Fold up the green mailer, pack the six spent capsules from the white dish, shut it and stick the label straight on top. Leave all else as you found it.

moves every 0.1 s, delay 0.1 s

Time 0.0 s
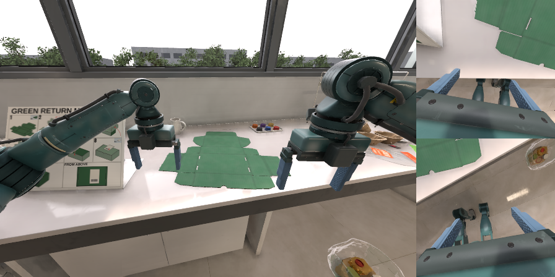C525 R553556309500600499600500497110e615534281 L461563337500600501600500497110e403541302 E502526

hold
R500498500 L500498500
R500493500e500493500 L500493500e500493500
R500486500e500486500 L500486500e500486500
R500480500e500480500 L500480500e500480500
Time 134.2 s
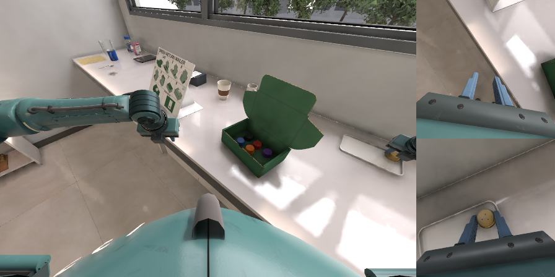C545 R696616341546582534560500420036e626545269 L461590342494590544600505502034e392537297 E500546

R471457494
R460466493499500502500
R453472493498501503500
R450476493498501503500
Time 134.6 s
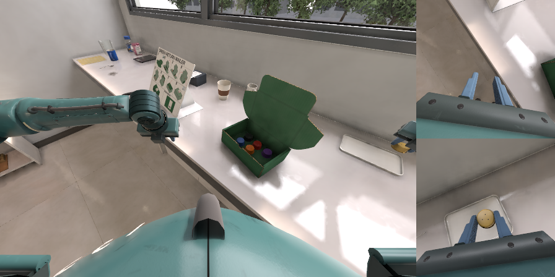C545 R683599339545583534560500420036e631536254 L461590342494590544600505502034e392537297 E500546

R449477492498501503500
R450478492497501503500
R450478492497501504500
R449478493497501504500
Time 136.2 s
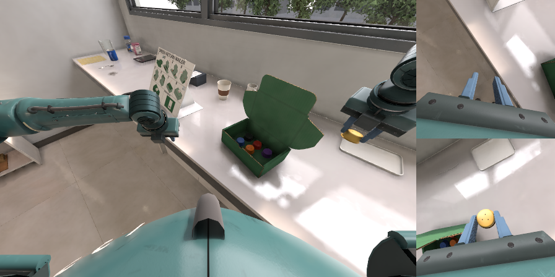C545 R598567320533592523555501417036e631528252 L461590342494590544600505502034e392537297 E500546

R447507486
R449512499
R452517512
R456521524
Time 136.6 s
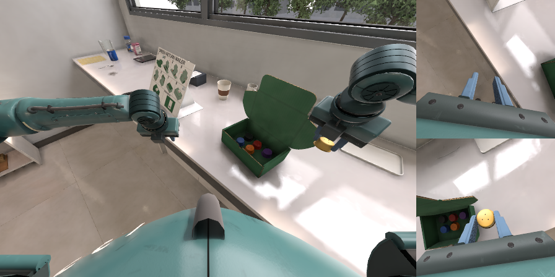C545 R576570317533592522555500417036e626522266 L461590342494590544600505502034e392537297 E500546

R462523532
R465525536e466497543
R467526537
R472531533
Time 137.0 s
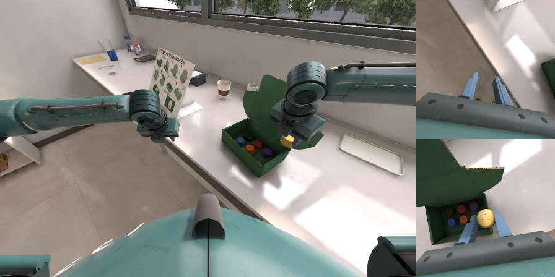C545 R560580330533592521555500416036e613519286 L461590342494590544600505502034e392537297 E500546

R479539525
R487536515
R495520507
hold
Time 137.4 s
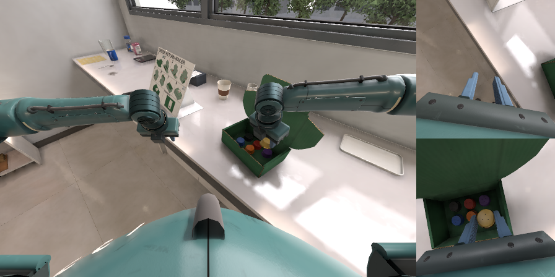C545 R552594338533592522555500417036e602524297 L461590342494590544600505502034e392537297 E500546

R500500500500500500500
hold
hold
hold
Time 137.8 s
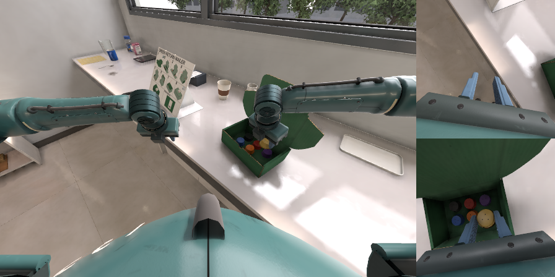C545 R552594339532592522555500417036e602525298 L461590342494590544600505502034e392537297 E500546

hold
R500500499
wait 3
R501522501e498508503
R501543503e494518507
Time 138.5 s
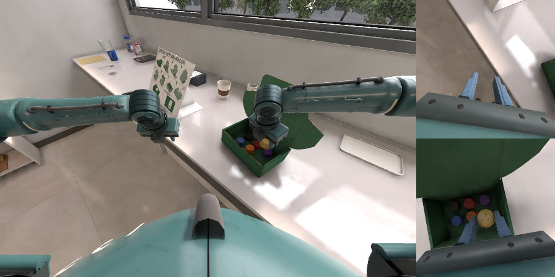C545 R552594339532592522555500417036e602525298 L461590342494590544600505502034e392537297 E500546

R501550502e492522508
R500543501
R500533500
R500524500
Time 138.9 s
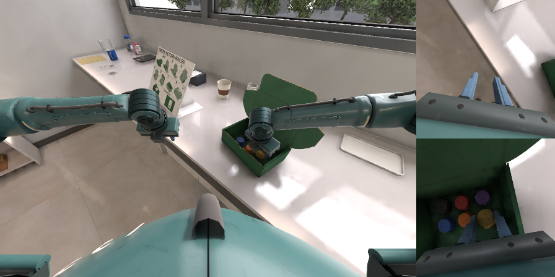C545 R552612339533592521555500417036e599532300 L461589342494590544600505502034e392537297 E500546

R501514500
R501505500500500500512
hold
hold
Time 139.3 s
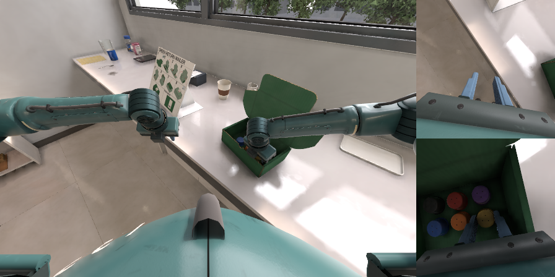C545 R552618339533592522555500417039e599536301 L461589342494590544600505502034e392537297 E500546

hold
R499496500
R499481500
R500463500e504480496
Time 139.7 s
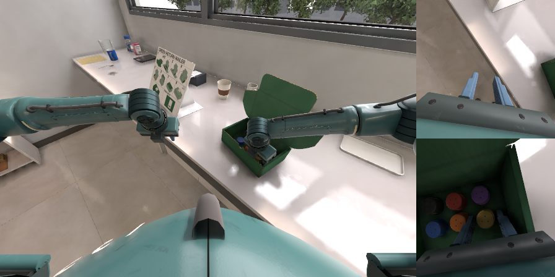C545 R552618339533592522555500417049e599536301 L461589342494590544600505502034e392537297 E500546

R500454499e506474494
R500453499500500500460
R500455499500500500460
R500458500500500500460
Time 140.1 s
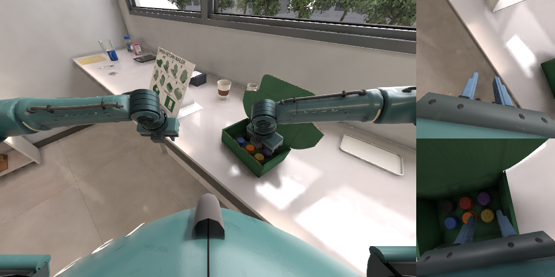C545 R553601339532592522555501417042e601527299 L461590342494590544600505502034e392537297 E500546

R500473500499500500467
hold
hold
hold
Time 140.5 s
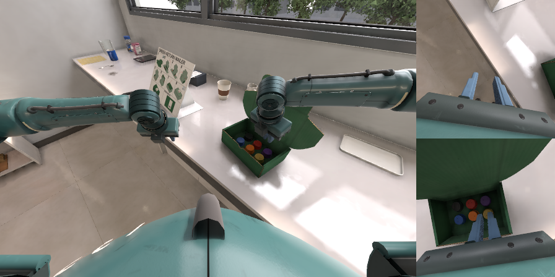C545 R553590339532592521555500417006e603523297 L461590342494590544600505502034e392537297 E500546

hold
hold
B500501499
B502503493
B504508485
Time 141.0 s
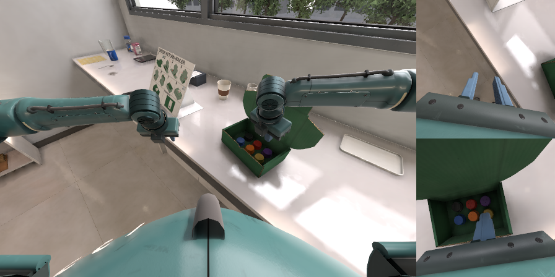C545 R553590339532592521555500417000e602523297 L461590342494590544600505502034e392537297 E500546

B506512476
B507517467
B509520460
B511524453
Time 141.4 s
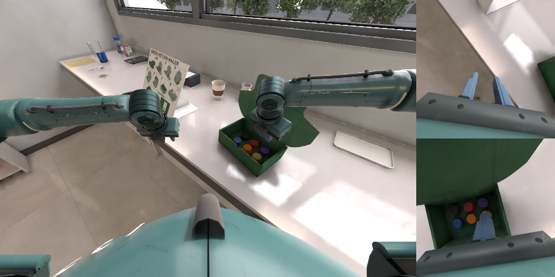C545 R553590339532592521555500417000e602523297 L461590342494590544600505502034e392537297 E500546

B513527447
B515529441
B516531436
B517534431
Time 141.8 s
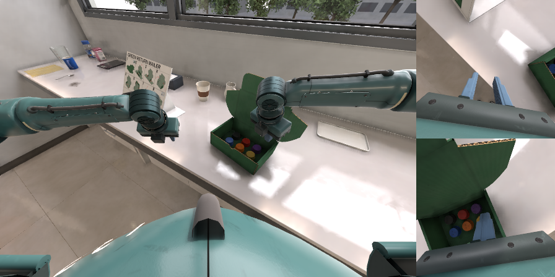C545 R553590339532592521555500417000e603523297 L461590342494590544600505502034e392537297 E500546

B518536428
B519537426
B519537425
B519538423
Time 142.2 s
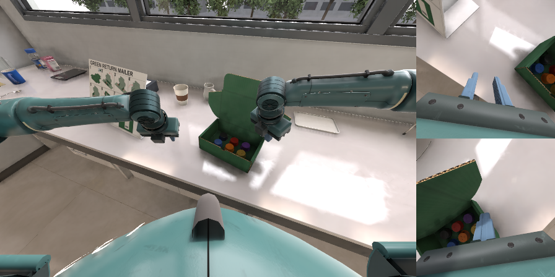C545 R553590339532592521555500417000e603523297 L461590342494590544600505502034e392537297 E500546

B519537424
B519537426
B518535428
B518534430
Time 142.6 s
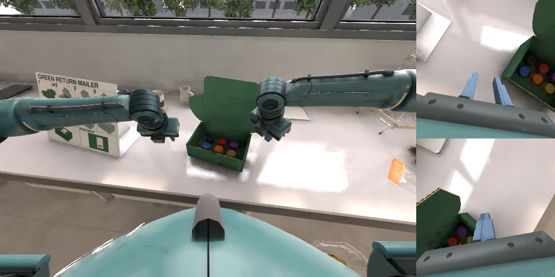C545 R553590339532592521555500417000e603523297 L461590342494590544600505502034e392537297 E500546

B516532435
B515530441
B513527446
B511524453
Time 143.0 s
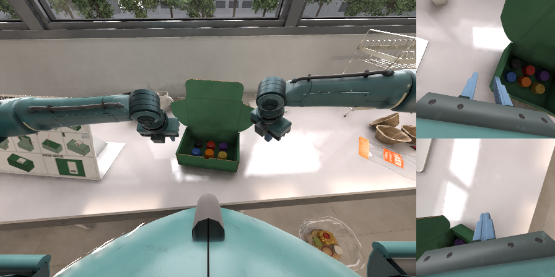C545 R553590339532592521555500417000e603523297 L461590342494590544600505502034e392537297 E500546

B509520459
B508516467
B506512475
B504509483
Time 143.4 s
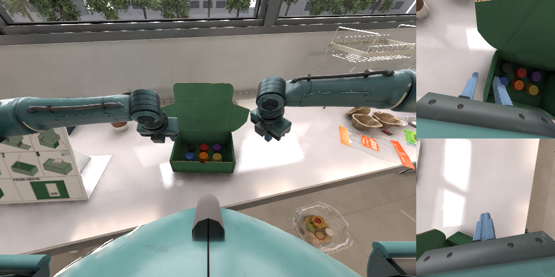C545 R553590339532592521555500417000e603523297 L461590342494590544600505502034e392537297 E500546

B502505492
hold
hold
R500500500
